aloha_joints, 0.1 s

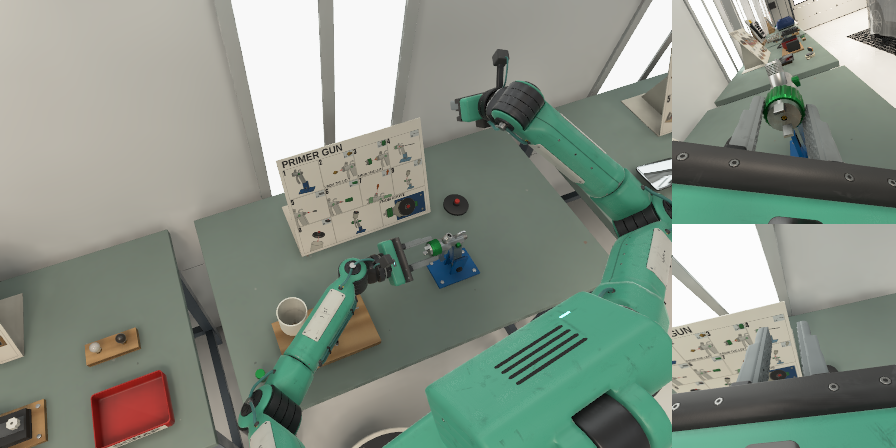R joints 41 65 -18 114 -135 84 42, 635 -485 447, 75 -20 -63, -26 -97 0, 26. L joints 41 -3 -70 67 -48 39 -126, 477 -316 174, -20 -98 0, -85 18 -49, 39. Torso joints 817. Base. Camera 114 189 1180, 46 -29 -84, -55 -84 -1
[0.708, -0.052, -1.229, 1.161, -0.845, 0.688, -2.197, 0.36, 0.719, 1.127, -0.320, 1.997, -2.358, 1.459, 0.730, 0.24, 0.817, 0.000, 0.000, 0.000]

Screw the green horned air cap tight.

[0.712, -0.053, -1.230, 1.159, -0.844, 0.697, -2.195, 0.48, 0.719, 1.127, -0.320, 1.997, -2.358, 1.459, 0.730, 0.24, 0.817, 0.000, 0.000, 0.000]
